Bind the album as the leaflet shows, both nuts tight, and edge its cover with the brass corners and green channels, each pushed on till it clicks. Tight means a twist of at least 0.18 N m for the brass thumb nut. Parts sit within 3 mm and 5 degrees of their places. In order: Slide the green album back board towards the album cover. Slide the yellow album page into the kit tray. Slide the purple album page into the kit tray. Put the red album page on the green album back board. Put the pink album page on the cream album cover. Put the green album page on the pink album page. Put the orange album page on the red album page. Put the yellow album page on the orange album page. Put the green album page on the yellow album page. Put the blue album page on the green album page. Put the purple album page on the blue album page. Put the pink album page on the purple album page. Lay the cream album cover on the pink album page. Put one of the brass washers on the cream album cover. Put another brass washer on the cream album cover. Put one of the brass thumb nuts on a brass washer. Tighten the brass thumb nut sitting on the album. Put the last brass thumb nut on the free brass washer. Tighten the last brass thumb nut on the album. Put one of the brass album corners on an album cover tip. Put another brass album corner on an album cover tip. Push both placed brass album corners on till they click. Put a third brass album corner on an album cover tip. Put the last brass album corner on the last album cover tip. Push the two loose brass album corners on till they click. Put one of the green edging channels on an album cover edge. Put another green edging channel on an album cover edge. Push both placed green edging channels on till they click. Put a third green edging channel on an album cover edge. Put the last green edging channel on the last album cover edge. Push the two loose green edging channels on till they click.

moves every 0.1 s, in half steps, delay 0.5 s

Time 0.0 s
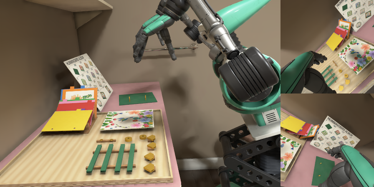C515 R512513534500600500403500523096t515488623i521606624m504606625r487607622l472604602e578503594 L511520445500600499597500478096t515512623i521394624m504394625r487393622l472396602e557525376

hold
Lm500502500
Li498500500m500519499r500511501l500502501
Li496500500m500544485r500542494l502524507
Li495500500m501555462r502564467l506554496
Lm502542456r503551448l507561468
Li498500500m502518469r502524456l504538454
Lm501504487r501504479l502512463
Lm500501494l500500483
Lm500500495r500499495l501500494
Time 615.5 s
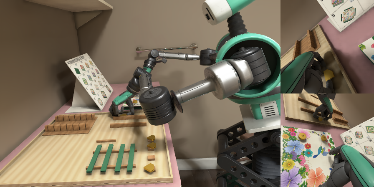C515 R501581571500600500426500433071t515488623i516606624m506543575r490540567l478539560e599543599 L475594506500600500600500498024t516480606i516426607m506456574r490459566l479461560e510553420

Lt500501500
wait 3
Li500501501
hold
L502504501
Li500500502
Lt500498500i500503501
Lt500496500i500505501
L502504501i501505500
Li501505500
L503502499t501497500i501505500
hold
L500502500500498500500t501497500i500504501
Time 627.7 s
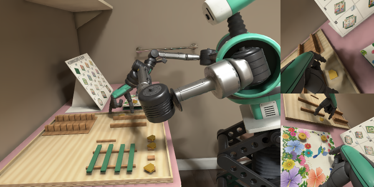C515 R500581571500600500426500433071t515488623i516606624m506543575r490540567l478539560e599543599 L474586506501600500600499494067t515508624i515395624m507456574r490460565l478460558e510551420

L500502500500502500500t500489500i500512501
L498502499500504500500t500491499i500510499
Lt500489500i500511500
L500500500500502500500t500488500i500511500
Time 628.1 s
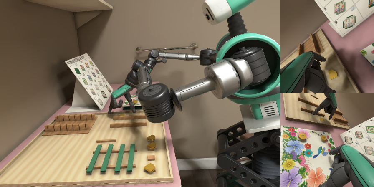C515 R500581571500600500426500433071t515488623i516606624m506543575r490540567l478539560e599543599 L474586506501600500600499494064t515507625i515398625m507456575r490460566l479461559e510551420

L500502500500502500500t500488500i500512500
L500502500500502500500t500495500i500507500
L498502499500502500500t500497499i500504499m500500499r500500499
L498502499500504500500t500502500i500501500
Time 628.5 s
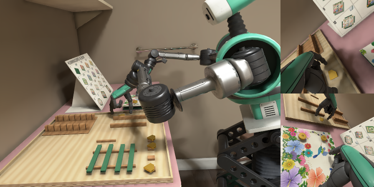C515 R500581571500600500426500433071t515488623i516606624m506543575r490540567l478539560e599543599 L474587506501600500600499492045t515494624i515412625m507456575r490460566l479461559e510551419

Lt500497500i500503500
L500502500500502500500t500501500i500500501
L500502500500502500500t500493499i500507499
L500502500500504500500t500499500i500501500
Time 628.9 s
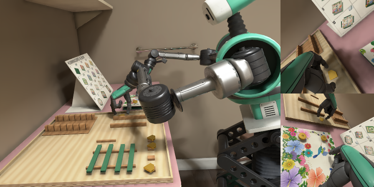C515 R500581571500600500426500433071t515488623i516606624m506543575r490540567l478539560e599543599 L473587506501600500600499490027t515482624i515425625m507456575r490460566l479461559e510552419

Lt500497500i500504499
L498500499500502500500t500500501i500498500
L498502499500502500500
L498502499500502500500
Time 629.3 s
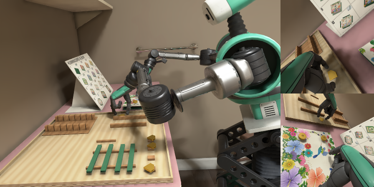C515 R500581571500600500426500433071t515488623i516606624m506543575r490540567l478539560e599543599 L473588506501600500599499488026t515482624i515426626m507456574r490460566l479461559e510552418

L500502500500502500500
L500500500500504500500
L500502500
hold
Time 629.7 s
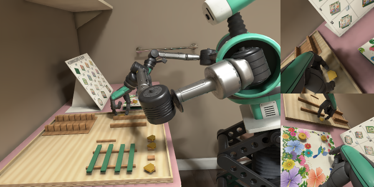C515 R500581571500600500426500433071t515488623i516606624m506543575r490540567l478539560e599543599 L473588506501600500599499486021t515479624i515429625m507456574r490460566l479461559e510552418

L500500500499502502500
hold
hold
L500502500
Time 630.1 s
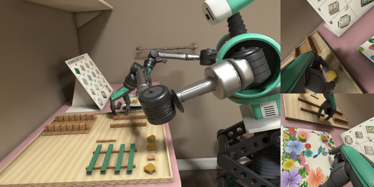C515 R500581571500600500426500433071t515488623i516606624m506543575r490540567l478539560e599543599 L473589506501600500599499484022t515479625i515428625m507456574r490460566l479461559e510552417

L500504500500498500500
L500506500
L500506500500498500500
L500508500
L500510500500498500500t500500499
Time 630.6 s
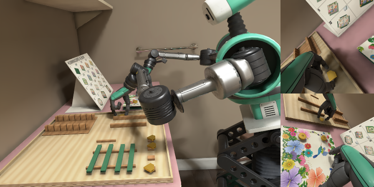C515 R500581571500600500426500433071t515488623i516606624m506543575r490540567l478539560e599543599 L473589507501600499599499483022t515479625i515428625m507456574r490460566l479461559e510552417

hold
L501510498500498500500
Lt501498500
Lt501492499i500505499m500500499l500500499
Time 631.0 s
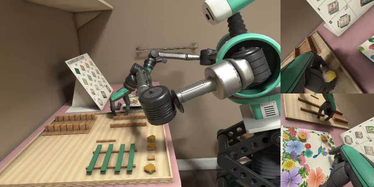C515 R501581571500600500426500433071t515488623i516606624m506543575r490540567l478539560e599543599 L472589507501600500599499484022t515479625i515428625m507456574r490460566l479461559e510552418

Lt502487498i501511498m500500497r500500497l500500498
Lt501485498i501513498l501500497
L498508499t501487498m500500497r500500497
Lt500494499i500503500m500500497r500500497l501499497
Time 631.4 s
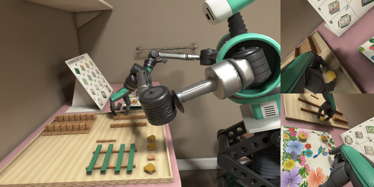C515 R501581571500600500426500433071t515488623i516606624m506543575r490540567l478539560e599543599 L472590507500600500599500486023t514480624i515428625m507456574r490460566l479461559e510553418

Lt501496500i500500501m500500497r500500497
Lm500500497l500499498
Li500501500r500499499
hold
